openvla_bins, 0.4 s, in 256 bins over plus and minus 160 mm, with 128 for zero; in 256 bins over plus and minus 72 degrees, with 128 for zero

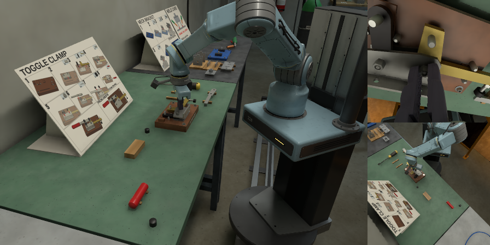R -14 -67 1059, 0 87 49, -24 -48 85, 9. Base. Camera 1363, 1 -87 -49

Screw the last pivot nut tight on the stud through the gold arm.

130 128 127 128 195 166 1 128 128 128
